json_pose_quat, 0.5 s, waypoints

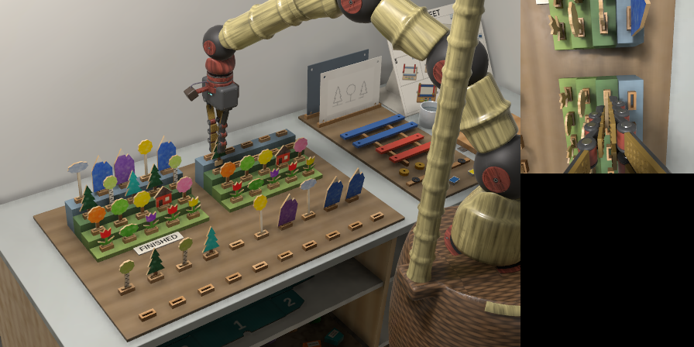R 599 438 143, -1 0 -100, 95 32 -1, 3. Base. Camera -1031 849 1155, 80 -26 -55, -28 -96 4
{"arm": {"position": [0.599, 0.438, 0.143], "rotation": [0.003, -0.582, -0.813, 0.003], "gripper": 0.003}, "base": [0.000, 0.000, 0.000]}

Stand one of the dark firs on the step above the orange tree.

{"arm": {"position": [0.599, 0.438, 0.137], "rotation": [0.002, -0.582, -0.813, 0.001], "gripper": 0.000}}
